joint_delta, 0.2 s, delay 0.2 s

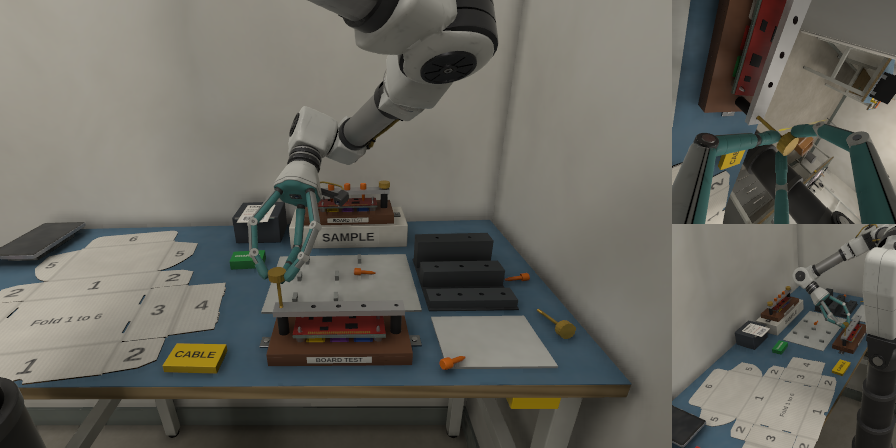R joints 65 55 -98 83 -72 103 34, 272 -284 128, -79 9 -61, -60 7 79, 21, tips 0 -12 197, 18 7 199, -18 6 198. Torso joints 529. Base. Camera -218 -435 435, 91 11 -41, 10 -99 -4

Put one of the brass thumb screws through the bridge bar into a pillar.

R495495499491497495494485t500500501i490498497m510499498 B500500500
